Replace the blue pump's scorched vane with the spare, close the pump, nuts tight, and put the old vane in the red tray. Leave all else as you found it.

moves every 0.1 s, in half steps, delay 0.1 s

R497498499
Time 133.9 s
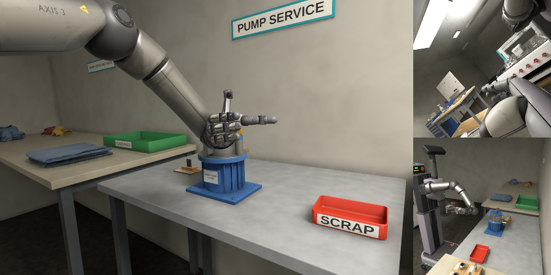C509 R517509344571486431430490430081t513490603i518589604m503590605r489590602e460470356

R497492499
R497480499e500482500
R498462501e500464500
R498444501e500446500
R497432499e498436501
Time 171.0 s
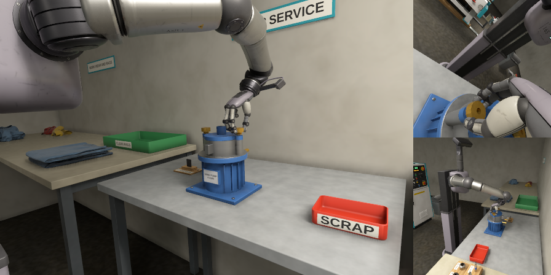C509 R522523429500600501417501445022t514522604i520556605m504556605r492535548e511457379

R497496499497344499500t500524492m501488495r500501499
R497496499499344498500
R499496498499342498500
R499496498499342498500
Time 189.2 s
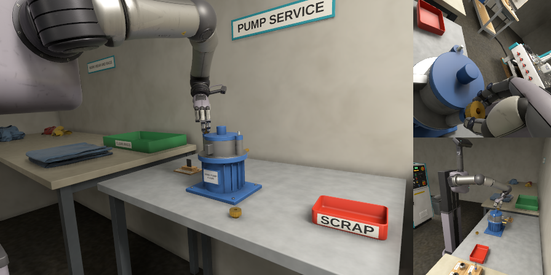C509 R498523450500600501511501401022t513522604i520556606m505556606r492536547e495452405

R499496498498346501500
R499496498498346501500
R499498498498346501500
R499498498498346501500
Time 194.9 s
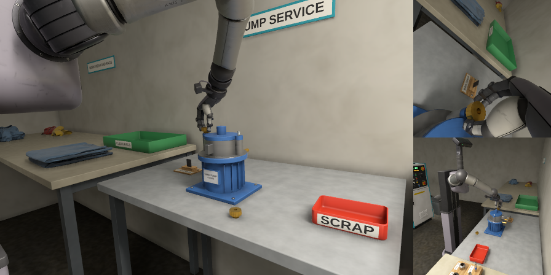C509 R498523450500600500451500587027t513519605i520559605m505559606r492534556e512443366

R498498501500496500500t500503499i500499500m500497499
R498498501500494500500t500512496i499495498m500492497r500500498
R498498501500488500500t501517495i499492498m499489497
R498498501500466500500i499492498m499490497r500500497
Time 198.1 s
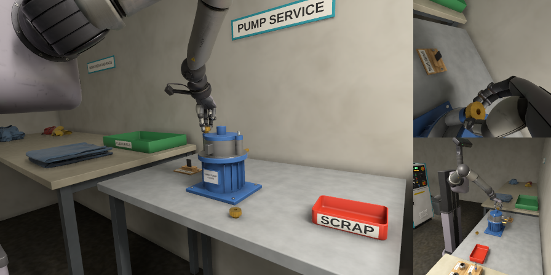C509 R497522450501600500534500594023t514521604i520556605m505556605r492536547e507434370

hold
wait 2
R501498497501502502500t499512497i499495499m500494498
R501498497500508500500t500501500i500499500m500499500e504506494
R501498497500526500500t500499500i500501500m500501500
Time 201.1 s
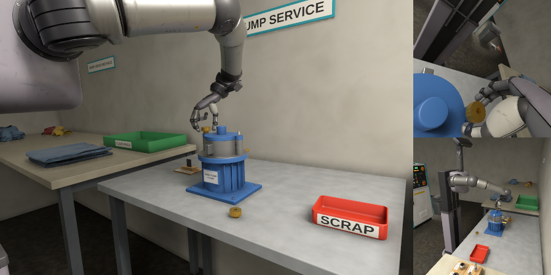C509 R498523449501600500400501496037t513515605i520564605m505564606r492533555e509454385

R496496499503642501500
R494496502503626501500
R496496501503604501500
R496496501503568501500
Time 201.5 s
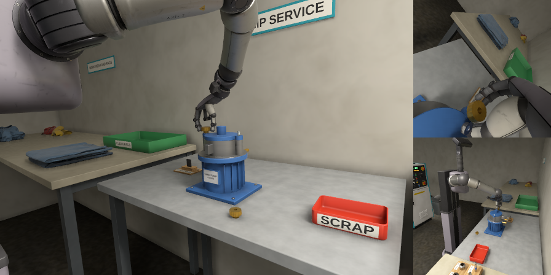C509 R498523449501600499428501570037t513515605i520564605m505564606r492533555e513448368

hold
hold
hold
hold
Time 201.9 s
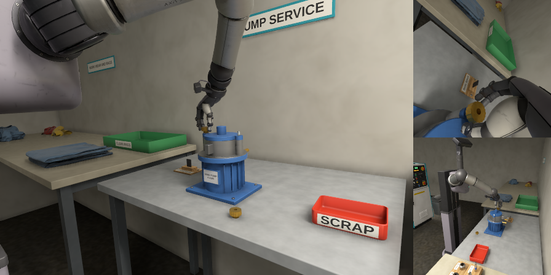C509 R497522449500600500451500587037t513515605i520564605m505564606r492533555e511442366

hold
Rt500506500i500494500m500494500
R498500501500498500500
Rt500506500i500494500m500494500
R498500501500496500500t500505500i500494500m500499500
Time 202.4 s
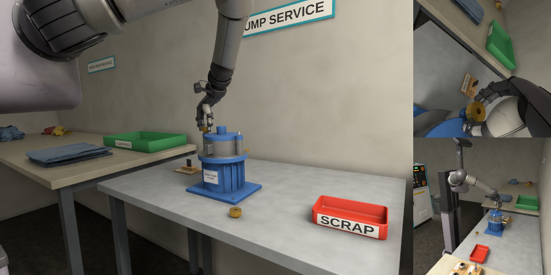C509 R498522449500600500452500588032t513517605i520561606m505561606r492533555e511442366

Rt500503500i500498500
R498498501500496500500t500509498i499495499m500495498r500500499
R498498501500494500500t501517494i498492497m500490496r500500498
R498498501500488500500i498491497r500500497
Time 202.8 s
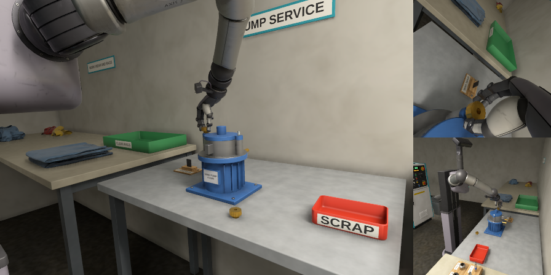C509 R498522449500600500450500587025t513521605i520557606m505559606r492533555e512443366

R498498501500466500500t501517495i499490497m500490497
R498498501500438500500r500500498
R498498501500402500500r500500498
R498498501500372500500m499490497r500500498
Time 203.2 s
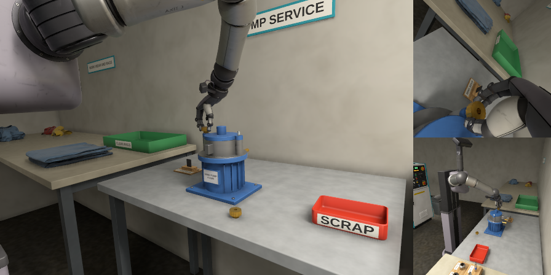C509 R498522449500600500441500581023t514522604i520557605m506558605r492534552e513447366

R496498501500354500500t500518495r500500498
R496496499501346502500t501520493i498489497m499488496r500500498
R496496499501344502500t501523492i498487496r500500498
R496496499498344501500t501524491m500488495r500501498
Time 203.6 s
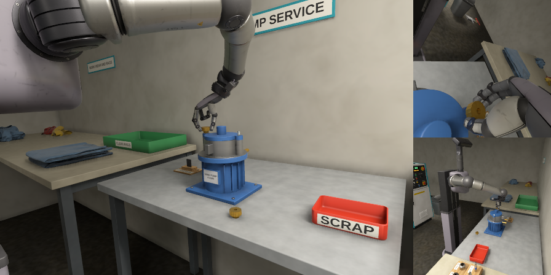C509 R498523450501600500403501523023t514522604i520556605m505558605r492534550e511455381

R496496499498344501500
R496496499498344501500
R496496499497344499500
R496496499499344498500m500488496r499501499e456466550
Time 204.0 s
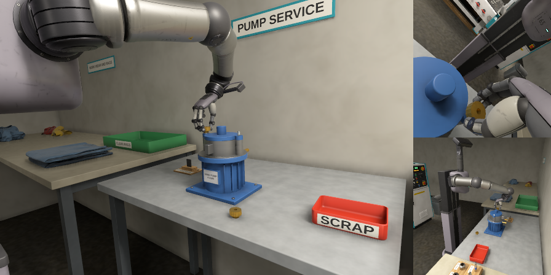C509 R498523450500600501428501430022t514522604i520556605m505557605r492535548e502458398

R497496499499344498500
R497496497499344498500
R497496497497344499500
R499496496497342499500
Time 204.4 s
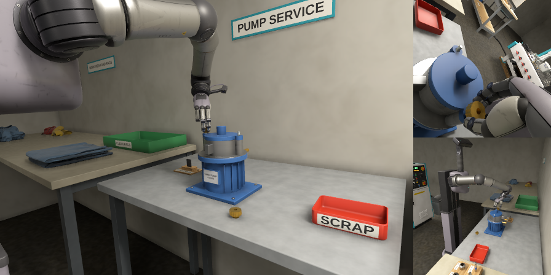C509 R498523450500600501509501400022t514522604i520556605m505557605r491535547e496452404

R499496496499342498500
R499496496499342498500
R499498496500344500500
R499498496500344500500
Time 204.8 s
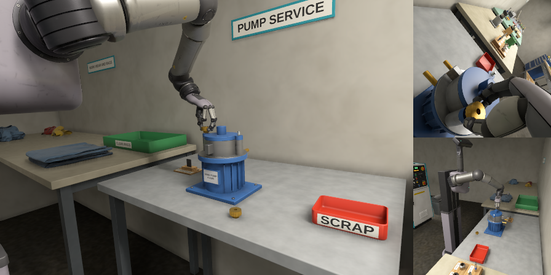C509 R498522450500600500583500445022t514522604i520556605m505557605r491535547e497444399

R499498496500344500500t499525492r500501500
R499498496500342500500
R499498496500342500500
R499498496501346502500
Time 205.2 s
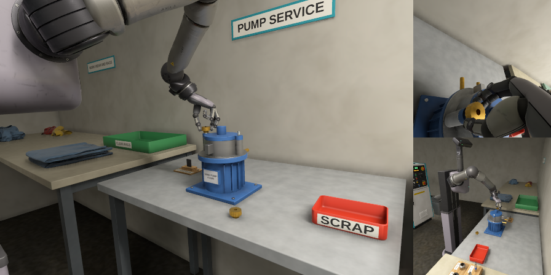C509 R498522450500600500598500519022t514521605i520555605m505556605r491536547e503437386

R498498494500364500500t500526491i498490497m499490496
R499498496502388499500
R499498496502428499500e506494460
hold
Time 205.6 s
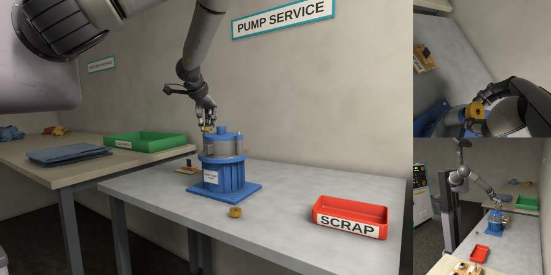C509 R497522450501600499546500589022t514521605i520555605m505556605r491536547e508435371

hold
R501498497501496502500
hold
hold
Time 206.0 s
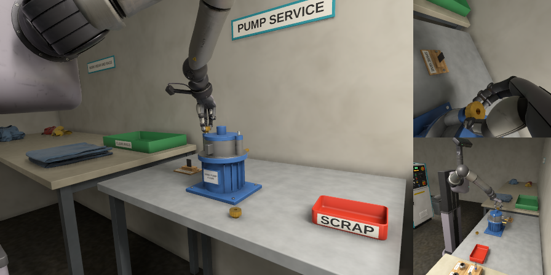C509 R497522450501600500531500595022t514521605i520556605m504556605r491536547e508435369

hold
R499498498501502502500t499513496i499494498m500495498
R499498498501508502500t499500500i500499500m500499500
R499498498501526502500t500499500i500501500m500501500
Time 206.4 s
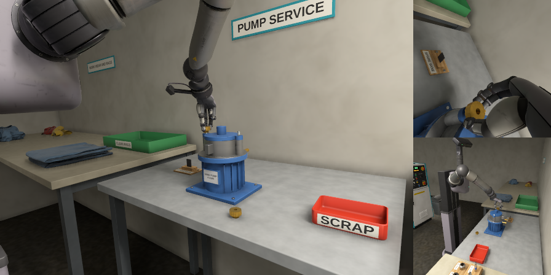C509 R497522450501600500531500595023t514521605i520556605m504556605r491536547e508435369

R499500496500550500500t500498500i500503500m500503500
R497500497500586500500t500497500i500504500m500504500
R497500499500616500500t499494500i499506500m500506500r500499502e485508570
R496498499502634499500t499496500r500499504
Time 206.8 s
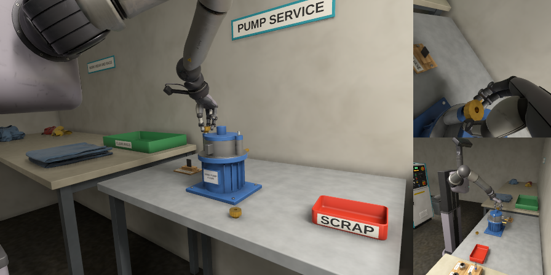C509 R498522449500600500560500580030t514518605i521560606m504560605r491536547e508436371

R496496501501642497500m501503500r500499504
R496496499501644497500r500499505
R496498499499644498500t499500500
R495498497499644498500r501499504
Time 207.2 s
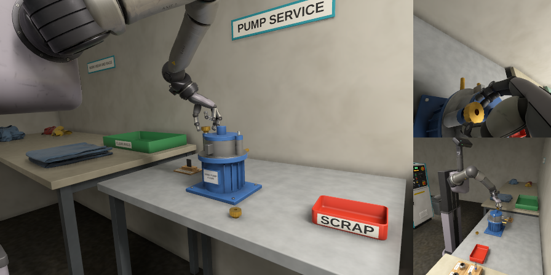C509 R498522450499600500598501522037t513514605i520564606m505563605r491535552e503437387

R495498497499644498500
R495498497499644498500
R496498499499644498500
R496498499500644500500
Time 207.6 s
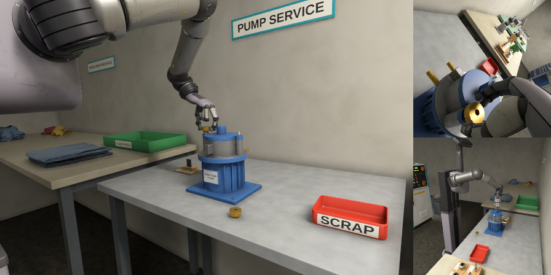C509 R498522449500600500575500434037t513514605i520564606m505563605r492534555e497443400

R496498499500644500500
R496498499500644500500
R497498499500644500500
R498498501500644500500
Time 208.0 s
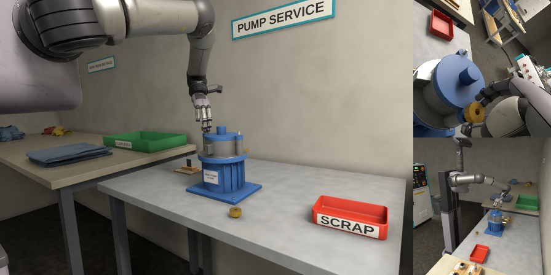C509 R497522449500600500502500400037t513514605i520564606m505563605r492534555e495451405

R498498501500644500500
R498498501500644500500
R497498499500644500500
R499498498498644501500
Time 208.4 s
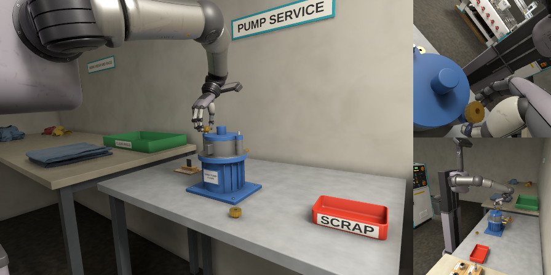C509 R497522450500600501435501424037t513514605i520564606m505563605r492534555e500456401

R497498499498644501500
R497498499500646500500
R497498499500646500500
R497496499500646500500
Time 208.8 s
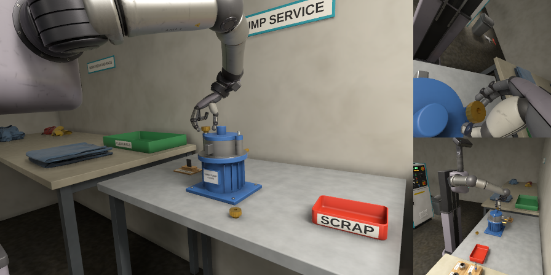C509 R498523450501600500400501496037t513514605i520564606m505563605r492534555e509454386

R496496499501642502500
R496496499503626501500
R496498501503604501500
R496498501503568501500
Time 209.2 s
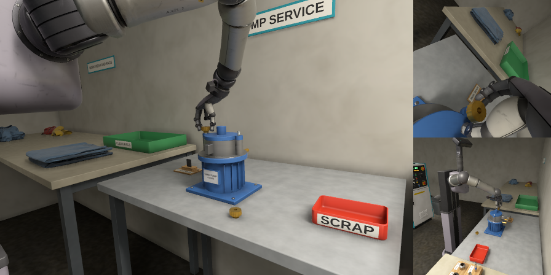C509 R498522449501600499428501570037t513514605i520564606m505563605r492534555e512446369

hold
R498498501
hold
hold
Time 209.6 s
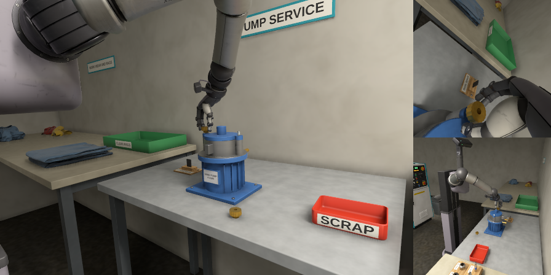C509 R497522449500600500452500588037t513514605i520564606m505563605r492534555e510440367

hold
Rt500506500i500494500m500495500
R498498501500498500500
Rt500506500i500494500m500495500
R498500501500496500500t500505500i500494500m500494500
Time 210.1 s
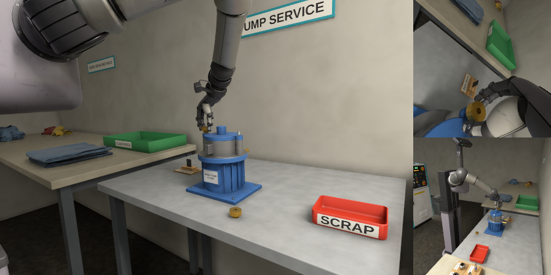C509 R498522449500600500452500588030t513518605i520560606m505560606r492534555e510440367

Rt500505500i500499500m500499500
R498500501500496500500t500505499i500496499m500497499
R497500499500494500500t501514496i499492498m500493497r500500498
R498500501500488500500t502522492i498487496m499488495
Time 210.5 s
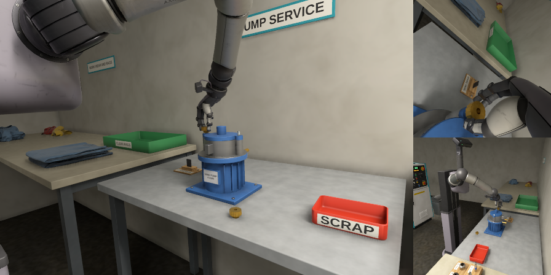C509 R498522449500600500450500587025t513521605i520558606m505559606r492534555e511441367

R496498501500466500500t502524491i498487496m499488495r500500497
R496498501500438500500t502524491i498486496m499487495
R496498501500402500500r500500498
R496498501500372500500r500500498
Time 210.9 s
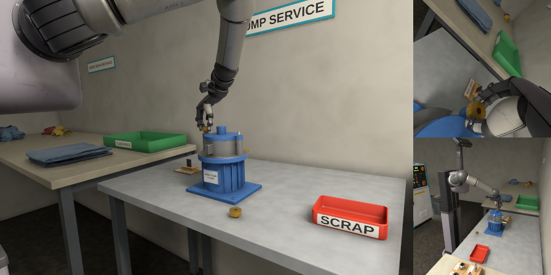C509 R498522449500600500437500577022t513523604i520557605m504557605r492534553e512445367

R496498501500354500500r500500498
R496496499501346502500
R496496499501344502500t500524491m501489496r500500498
R496496499501344502500
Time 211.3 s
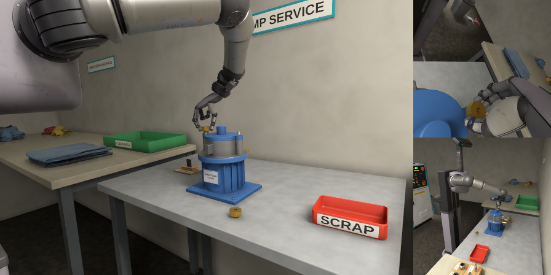C509 R498522450501600500401501511022t514523604i520557606m504557605r492534550e510454382

R496496499500344500500
R495496497497344499500r500501498
R495496497497344499500
R497496497497344499500
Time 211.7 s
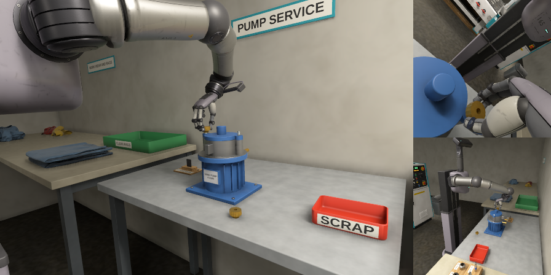C509 R498522450500600501429501430022t513522605i520556606m505557605r492534549e501457399

R497496499499344498500e464450531
R497496497499344498500t500525491r499501499
R499496496499344498500
R499496496499344498500
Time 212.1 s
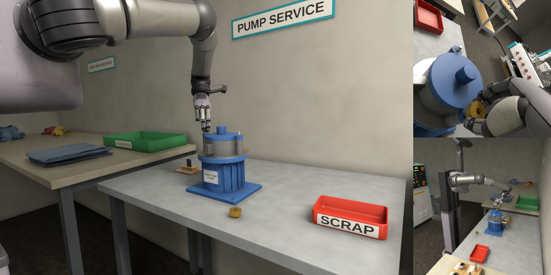C509 R498522450499600501509501400022t513522605i520556606m505556605r492535547e495451405

R499496496499342498500
R499496496499342498500
R501498496499342498500
R501498497499342498500
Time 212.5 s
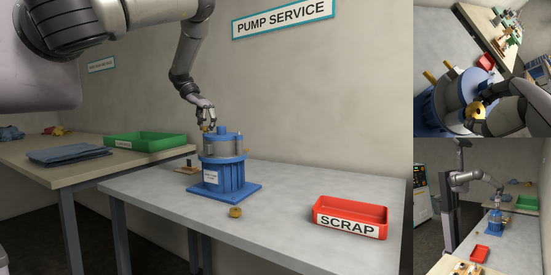C509 R498522450500600500583501445022t513522605i520556606m505556605r491536546e496442400

R501498497500342500500
R499498496500342500500
R499498496500344500500
R499498496500346500500e538494386
